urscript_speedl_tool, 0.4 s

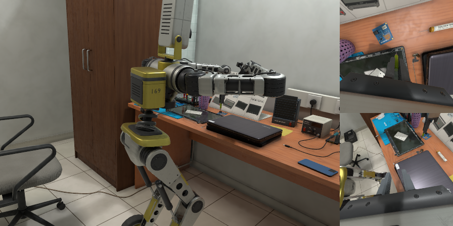R 324 322 1481, -35 71 61, 87 0 49, 30. L 361 462 1843, -2 100 1, 29 1 -96, 10. Base. Camera 1320, 1 29 96, 100 -4 0

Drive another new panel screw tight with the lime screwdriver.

speedl(in_tool([0.000, 0.000, 0.000, 0.00, 0.00, 0.00]), a=5) # right
rq_move(186) # right
speedl(in_tool([-0.001, 0.000, -0.009, 0.01, 0.00, -0.02]), a=5) # left
rq_move(255) # left
set_base([0.000, 0.000, 0.000])
